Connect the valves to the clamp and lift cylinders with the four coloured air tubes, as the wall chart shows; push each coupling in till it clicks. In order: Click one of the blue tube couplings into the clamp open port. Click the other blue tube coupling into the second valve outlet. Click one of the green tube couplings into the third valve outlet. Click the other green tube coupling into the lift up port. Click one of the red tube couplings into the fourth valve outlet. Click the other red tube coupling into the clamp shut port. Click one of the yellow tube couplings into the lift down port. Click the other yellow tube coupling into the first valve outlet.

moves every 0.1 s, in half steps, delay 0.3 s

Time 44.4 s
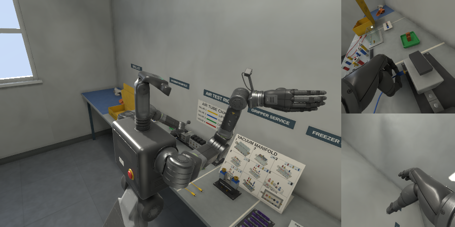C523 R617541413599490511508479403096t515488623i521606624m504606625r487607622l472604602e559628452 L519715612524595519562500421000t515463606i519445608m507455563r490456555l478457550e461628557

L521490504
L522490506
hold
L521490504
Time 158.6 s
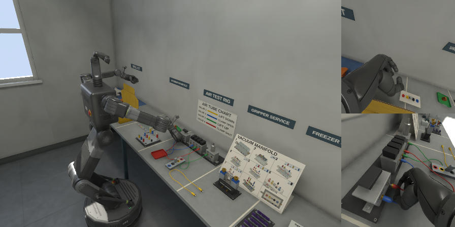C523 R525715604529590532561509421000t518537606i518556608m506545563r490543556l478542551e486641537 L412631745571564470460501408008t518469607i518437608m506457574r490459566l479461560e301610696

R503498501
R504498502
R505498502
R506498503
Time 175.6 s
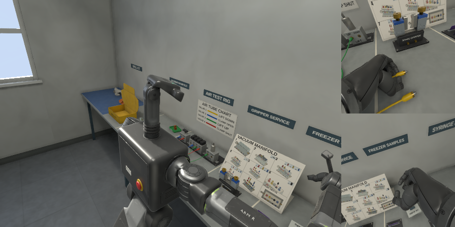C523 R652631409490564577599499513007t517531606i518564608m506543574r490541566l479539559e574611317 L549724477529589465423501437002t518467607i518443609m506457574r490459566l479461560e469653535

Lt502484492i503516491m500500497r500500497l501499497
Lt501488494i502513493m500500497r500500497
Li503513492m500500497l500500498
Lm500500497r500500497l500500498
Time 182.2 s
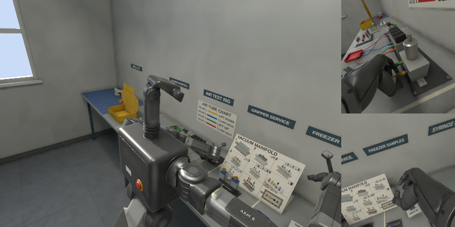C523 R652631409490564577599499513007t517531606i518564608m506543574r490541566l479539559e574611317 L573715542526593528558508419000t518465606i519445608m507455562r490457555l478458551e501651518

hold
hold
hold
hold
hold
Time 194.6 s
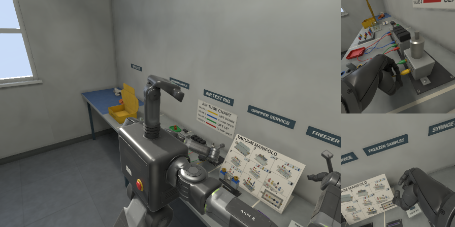C523 R652631410490564577599499513007t517531606i518564608m506543574r490541566l479539559e574611317 L571715540528591531560509421000t518461606i520449608m507456572r490460564l479461558e498654518

L499498503m500500497r500500497l500500498
L500498504m500500497l500500498
L503496505i507526476m500500497r500499498l500499498
L506496506m500500497
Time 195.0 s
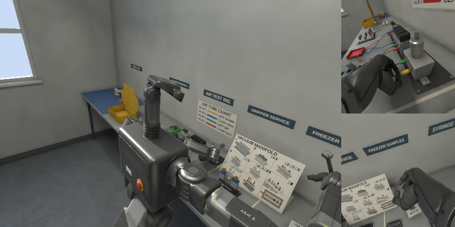C523 R652631410490564577599499513007t517531606i518564608m506543574r490541566l479539559e574611317 L571715540528591531560509421000t518460606i519449608m507456568r491460560l479461555e498654518

L507498508500500500500m500499498r499499498l500499499
L509498508m500499498r499499499l500499499
Lr499499499
Lr500499499l500499499
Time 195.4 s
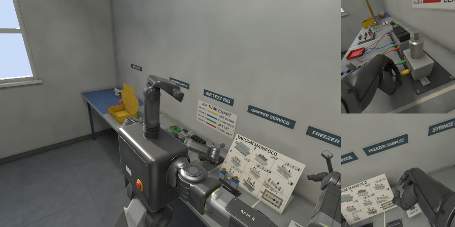C523 R652631409490564577599499513007t517531606i518564608m506543574r490541566l479539559e574611317 L571715540527591531560509421000t518460606i519449608m507456565r491459558l479460552e499654518

Lr500499499
Lr500498499
hold
hold
L510494510
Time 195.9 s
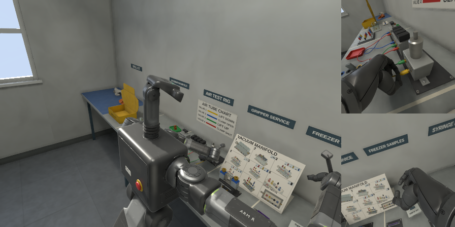C523 R652631409490564577599499513007t517531606i518564608m506543574r490541566l479539559e574611317 L571715540527591531560509421000t518460606i519449608m507455563r490457556l478458551e499654517

L513494511
L514494513
L517494513
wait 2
Lt505474479i507525477
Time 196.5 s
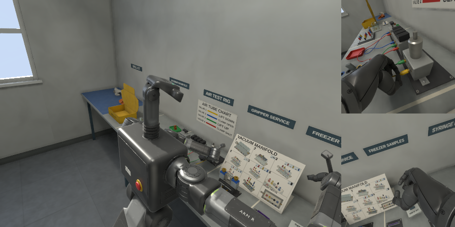C523 R652630409490564577599499513007t517531606i518564608m506543574r490541566l479539559e574611317 L571715541527591531560509421000t518460606i519449608m507455563r490457556l478458551e500654517

Lt505474478
Lt504475480i506525478
Lt504477483i506523481m500500501
Lt503479485i505521483r500501501l500500501
L515492514t503482487i505519486m500500502
L519490517t503484490i504516489r500501502l501501502
L520490519t502487492i503514491m500500502r500501502
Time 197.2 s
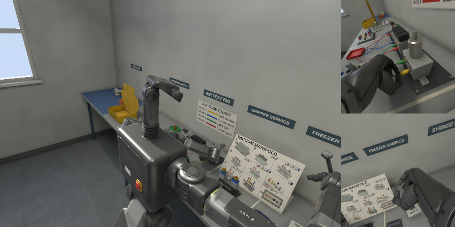C523 R651630409490563577599499513007t517531606i518564608m506543574r490541566l479539559e574611317 L572715541527591531560509421000t518460606i519449608m507455563r490457556l478458551e500654517

L522490519t502489493i503512492m500501503r500501502l501501502
Lt501490494i502511493r500501502
Lt502489493r500500502l500500502
Lt502488493i503512492m499500501
Lt501491495i502510494
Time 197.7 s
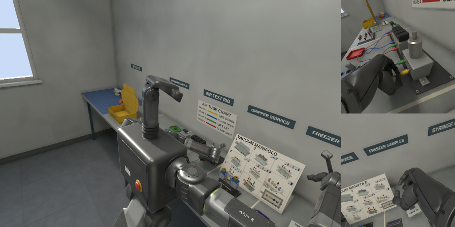C523 R651630409490563577599499513007t517531606i518564608m506543574r490541566l479539559e574611317 L572715541527591530560509421000t517461607i519449608m507456566r490458558l479460553e500654517

Lt501494497i502508496m500500502r500500501
Lt501496498i501506497m500500502l501501501
Lt501495498m500500502r500501502
Lt501494497i502507496
L522488519
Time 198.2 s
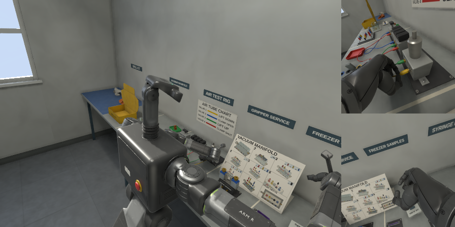C523 R651630409490563577599499513007t517531606i518564608m506543574r490541566l479539559e574611318 L572715541527591530560509421000t517461607i519448608m506457568r490458561l478460555e500654516

L524486523t501495498i501507497
L522490515i498506497m500500501l500500501
Lt503496499
Lt505496499i500508495
L514492508t506495498i502509494
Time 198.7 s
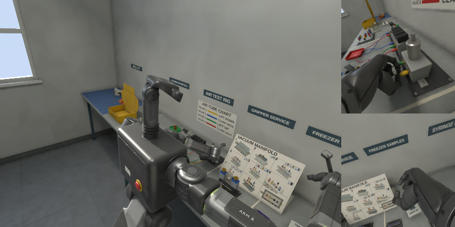C523 R652631409490564577599499513007t517531606i518564608m506543574r490541566l479539559e574611318 L573715542527591531561509421000t515460605i523448609m506456570r490459562l479461556e501653516

Lt506494498l500500499
Li501510493m500500499r500500499
Lt506493497
L513492507
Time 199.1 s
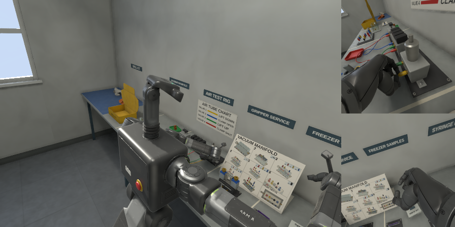C523 R652631409490564577599499513007t517531606i518564608m506543574r490541566l479539559e574611317 L573714543527591531561509421000t512460605i520448609m506456570r490459563l479461557e501653516

L505492504t506497499i501506495m500500501r500500501l501500501
L497492499t505504501i499497497m500500503r500500502l501500502
L497492499t505509502i498491498m500500504r500500503l500500503
Lt505510502i498490499l500500502
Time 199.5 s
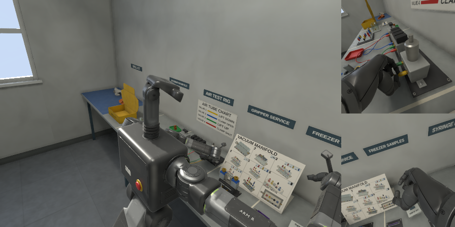C523 R652631409490564577599499513007t517531606i518564608m506543574r490541566l479539559e574611317 L573714543527591531561509421000t512459604i520448609m506456570r490459562l478461556e501653516

Lt505509503i498492501m500500502r500500502l500500502
L498494501t501503500
L499474498e503484510
L497450495500502500500t499499499
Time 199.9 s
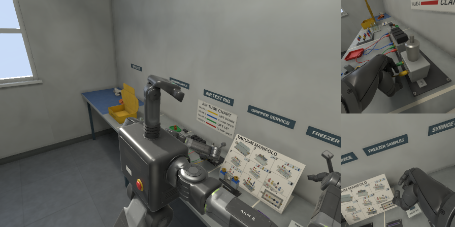C523 R652631409490564577599499513007t517531606i518564608m506543574r490541566l479539559e574611317 L573714542528591531560509421004t517467606i519440607m506457573r490459565l479461559e500653517

L493424488500512500500
L486412480499522498500
L481412474499530498500
L476418470499534498500e457464550
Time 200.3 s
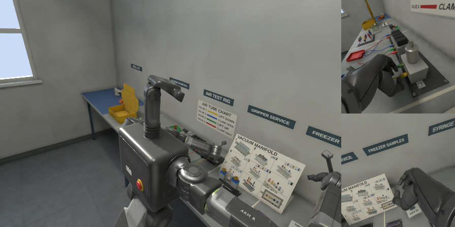C523 R652631410490564577599499513007t517531606i518564608m506543574r490541566l479539559e574611317 L574709542528591531560509420009t518470606i518437608m506457574r490459566l479461560e500651519

L475424468499538498500
L474430466499538498500
L470444459497538499500
L466458452497538499500
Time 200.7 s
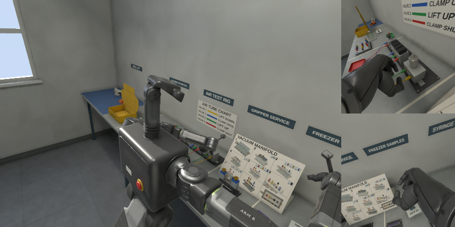C523 R652631410490564577599499513007t517531606i518564608m506543574r490541566l479539559e574611317 L571692537534591525544508411008t518470606i518436608m506457574r490459566l479461560e492645529

L461476444497540499500e457486526
L457490437497538499500e459492521
L456496431497538499500e463496516
L456498431496538498500e463500512
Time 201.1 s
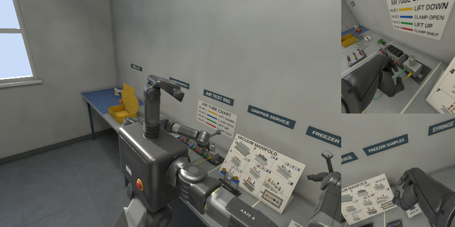C523 R652631410490564577599499513007t517531606i518564608m506543574r490541566l479539559e574611317 L565681528540591514519507402008t518470606i518436608m506457574r490459566l479461560e483640536

L454500432497540499500e463500512
L454500432497540499500e465500511
L455498433497538499500e468500509
L456500431497538499500e473500509
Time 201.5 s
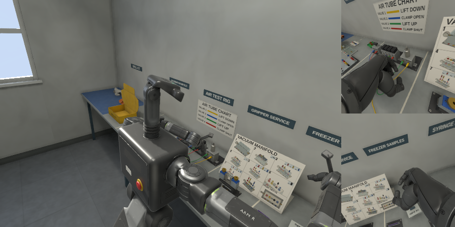C523 R652631409490564577599499513007t517531606i518564608m506543574r490541566l479539559e574611317 L557679514543590501492505400008t518470606i518436608m506457574r490459566l479461560e475639540

L456500431497538499500
L457502432497538499500
L461512439496538500500
L465524446496540500500
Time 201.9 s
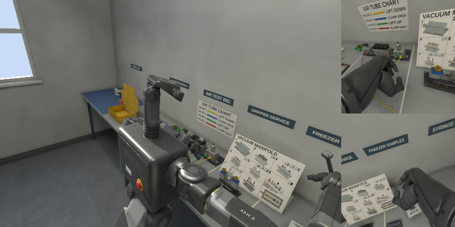C523 R652631410490564577599499513007t517531606i518564608m506543574r490541566l479539559e574611317 L549680500542590489466504406008t518470606i518436608m506457574r490459566l479461560e469639542

L469542453497540499500e463506503
L475556459497538499500e464508502
L478568464496538500500e463510500
L480570468496538500500e466512496
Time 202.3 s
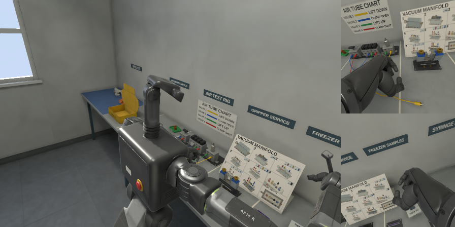C523 R652631409490564577599499513007t517531606i518564608m506543574r490541566l479539559e574611317 L541682487537590476442502418008t518470606i518436608m506457574r490459566l479461560e463640542

L483572473498532501500e475516496
L486568480498522501500e484520493
L492558491500512500500e491522492
L496544498e496518493
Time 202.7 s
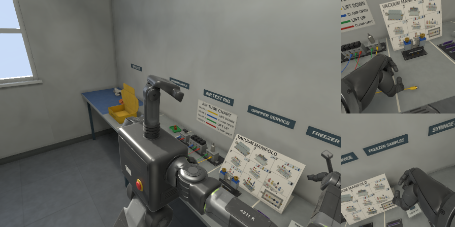C523 R652631409490564577599499513007t517531606i518564608m506543574r490541566l479539559e574611317 L536695478529589465423501437008t518470606i518436608m506457574r490459566l479461560e456642542

L498524501
hold
L499498503
hold
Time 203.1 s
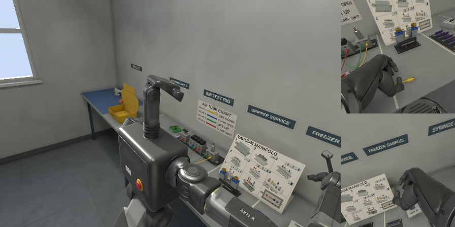C523 R652631409490564577599499513007t517531606i518564608m506543574r490541566l479539559e574611317 L534707475525589462416501446008t518470606i518436608m506457574r490459566l479461560e454646541

hold
hold
hold
L501498502
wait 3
L502510495498502501500t500502500i500498500
L507524487498504501500
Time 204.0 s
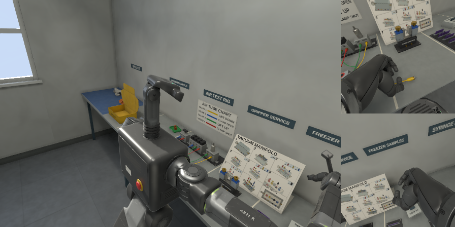C523 R652631409490564577599499513007t517531606i518564608m506543574r490541566l479539559e574611317 L534708475525589463416501445008t518470606i518436608m506457574r490459566l479461560e454647541

L511538478500506500500
L512546473499508498500
L511554475499508498500
L509554479498506501500e521528481
L506544485e519522485
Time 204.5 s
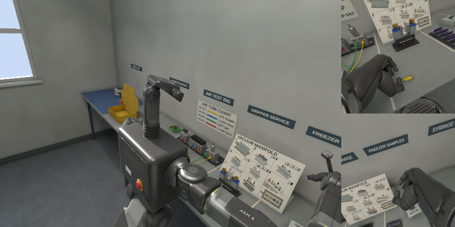C523 R652631409490564577599499513007t517531606i518564608m506543574r490541566l479539559e574611317 L536712473524589462415500447011t518471606i518435608m506457574r490459566l479461560e456649539

L504528491
hold
L500502500
hold
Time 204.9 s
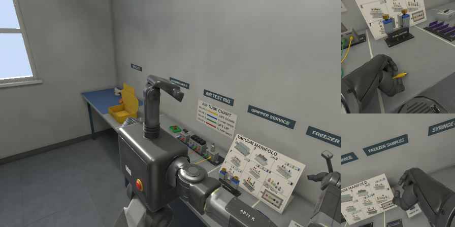C523 R652631409490564577599499513007t517531606i518564608m506543574r490541566l479539559e574611317 L538722468522589460413499451011t518472606i518435608m506457574r490459566l479461560e460655535

hold
Lt500495500i501505500
hold
Li500505500
Li500505500
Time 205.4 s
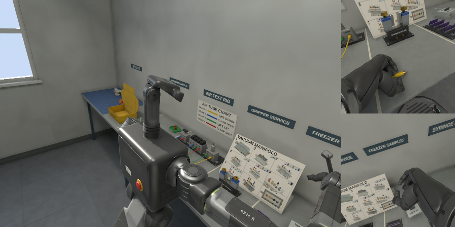C523 R652631409490564577599499513007t517531606i518564608m506543574r490541566l479539559e574611317 L538724468522589460413499451011t518471606i518435608m506457574r490459566l479461560e460656535

Lt500499500i500505500
Lt500498500i501505500
Lt500497498i501505497
Lt502486491i503514490m500500497r500500498l500500498
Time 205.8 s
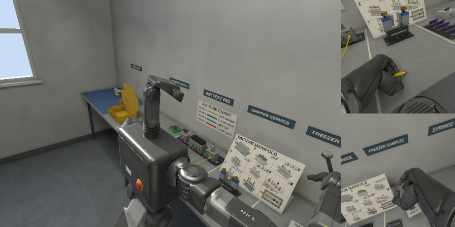C523 R652631409490564577599499513007t517531606i518564608m506543574r490541566l479539559e574611317 L538724468522589460413499451003t518467606i518441608m506457574r490459566l479461560e460656535

Lt503476484i505522482r500500497l501500497
Lt504474482i506523481m500500497
Lt504473481i506525480m500500497r500500497l501499497
Lt503476484i505523483m500500497r500500497
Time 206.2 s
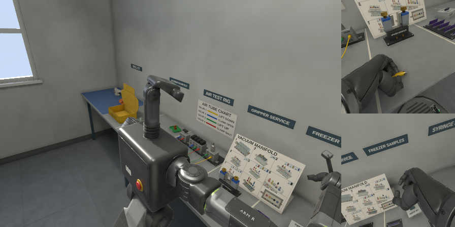C523 R652631409490564577599499513007t517531606i518564608m506543574r490541566l479539559e574611317 L538724468522589460413499451000t518465605i519444607m506457573r490459565l479461559e460656535

Lt502480488i504520487m500500497l500500498
Lt502485491i504517490m500500497r500500497l500500498
Lt501488493i502514492m500500497l500500498
L499496503i503514491m500500497r500499497l500499498
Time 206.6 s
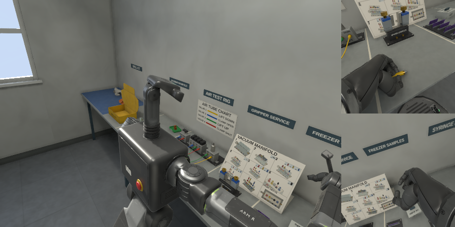C523 R652631409490564577599499513007t517531606i518564608m506543574r490541566l479539559e574611317 L538724468522589460413499451000t518464606i519444608m506456569r490459561l479460555e460656535

L499474503
L498448505500496500500m500499497r499499498l500499498
L500424521500486500500e499468519
L503412537498474501500e497464520
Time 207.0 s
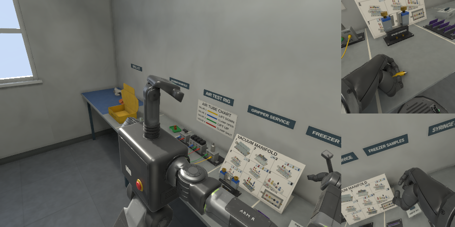C523 R652631409490564577599499513007t517531606i518564608m506543574r490541566l479539559e574611317 L538724468522589460413499451000t518465606i519444608m507456565r491459558l479460553e460656535

L505408550498464501500i503513492r500499499l500499499e496466518
L505414554497460502500t502484490i503516489e499472514
L506414556497458502500t502481488i504518487r500498499e503472514
L506416556497458502500t503479486i505520485e510470513
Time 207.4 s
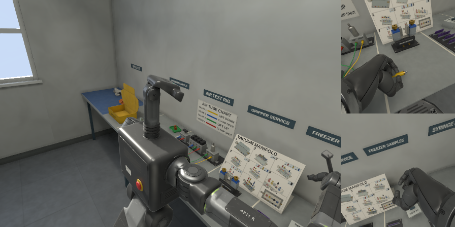C523 R652631409490564577599499513007t517531606i518564608m506543574r490541566l479539559e574611317 L539708473527589462420499441000t518465606i519444608m507455563r490458556l478459551e459651538

L506416556497460502500t503476484i505523482e515468510
L506416556497460502500t504474481i506524479e519468510
L506416556498460504500t504473480i506525478e524470510
L507418553499460503500e530468508
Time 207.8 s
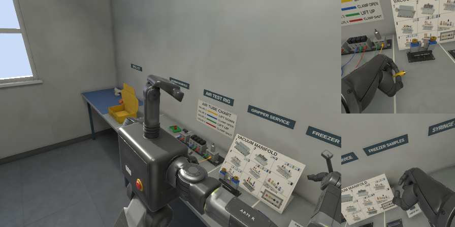C523 R652631409490564577599499513007t517531606i518564608m506543574r490541566l479539559e574611317 L540691484536588469440496420000t518465606i519444608m507455563r490457555l478458551e460645541

L507422549498462501500
L506434543498468501500
L503450533498476501500
L502464524498482501500t504475482i506524480m500499500
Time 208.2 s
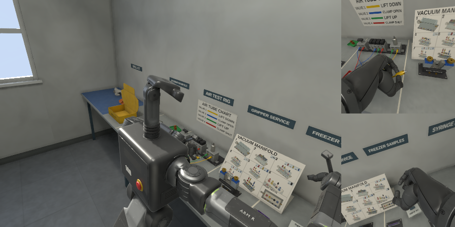C523 R652631409490564577599499513007t517531606i518564608m506543574r490541566l479539559e574611317 L542675495541588478464494407000t518464606i519444608m507455563r490457555l478458551e463638543

L501480513t503479486i505521484m500499499r500500499
Lt502483489i504518487m500499498r500499498l500499499
Lt501487492i503514491
Lt501488493i503513492r499500500
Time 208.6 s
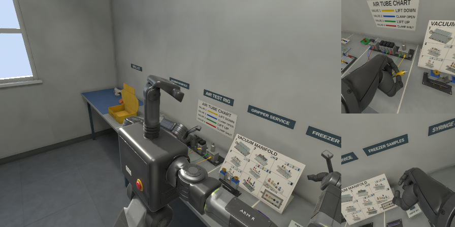C523 R652631409490564577599499513007t517531606i518564608m506543574r490541566l479539559e574611317 L543666501544588484480492402000t518464606i519444608m507455563r490457555l478458551e467634544

Lm500500501l500501501
hold
hold
hold
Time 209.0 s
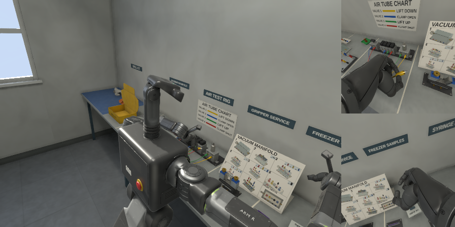C523 R652631409490564577599499513007t517531606i518564608m506543574r490541566l479539559e574611317 L543665501544588484480492402001t518465606i519444608m507454561r490456554l478457550e467634544

L497500502
hold
hold
hold
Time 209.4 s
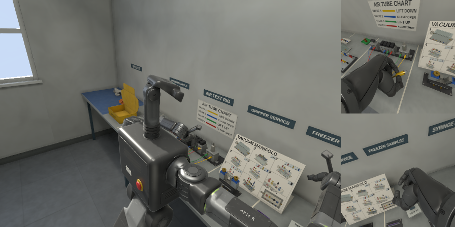C523 R652631409490564577599499513007t517531606i518564608m506543574r490541566l479539559e574611317 L543665501544588484480492402001t518465606i519444608m507454562r489457555l477458550e467634544

L498498501 B500501500
B500509500
B499523499
L494498506500500500500 B498539499
L488500511 B498551498
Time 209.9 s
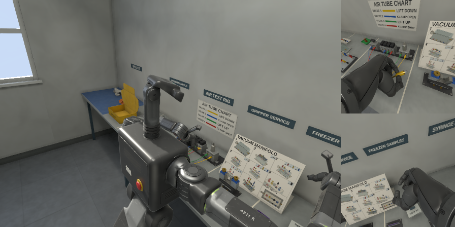C523 R652631410490564577599499513007t517531606i518564608m506543574r490541566l479539559e574611317 L543666502544588484480492402001t518465606i519444608m507454562r489457555l477458550e467634544

B498556499
B498553499
B498543499
B499528499
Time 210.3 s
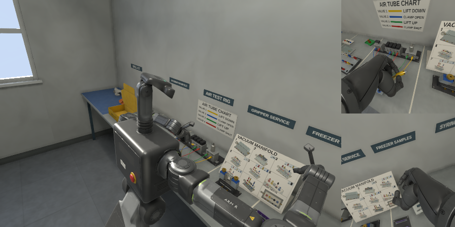C523 R641631422491564577599499513007t517531606i518564608m506543574r490541566l479539559e565611328 L532666515544589484480493402001t518465606i519444608m507454562r489457555l477458550e457634555

B500512499
hold
hold
hold
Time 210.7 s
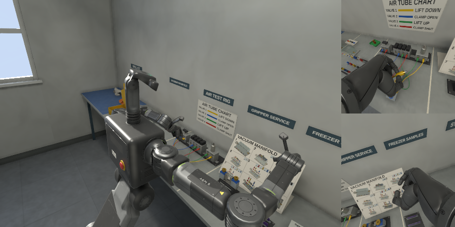C523 R629630436491564576599499513007t517531606i518564608m506543574r490541566l479539559e552611342 L521666529544588484479492403001t518465606i519444608m507454562r489457555l477458550e447634569

hold
hold
hold
hold
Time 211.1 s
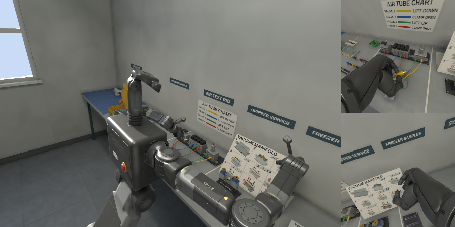C523 R632631433491563577599499512007t517531606i518564608m506543574r490541566l479539559e552611342 L523666526543589484479493402001t518465606i519444608m507454562r489457555l477458550e447634570

hold
hold
hold
hold
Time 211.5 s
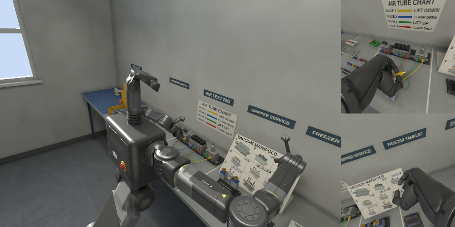C523 R631631435491564577599499513007t517531606i518564608m506543574r490541566l479539559e552611343 L522666527544589484479493402001t518465606i519444608m507454562r489457555l477458550e447634570

hold
L502504524500492500500
L507510549498484501500
L512518578497474499500
